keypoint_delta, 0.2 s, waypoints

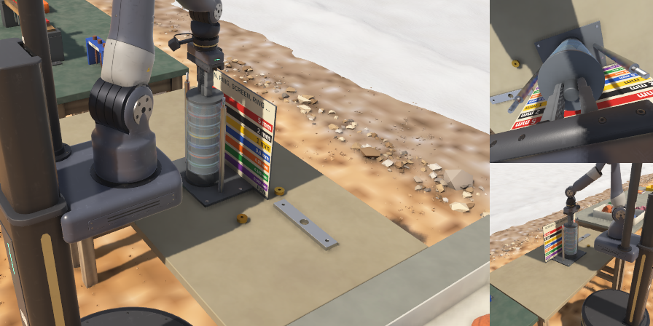R -76 679 1454, 0 100 1, -59 0 81, 22. Base. Camera 975, 3 53 85, 100 -5 0

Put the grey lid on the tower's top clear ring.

R500500500506500491493500508
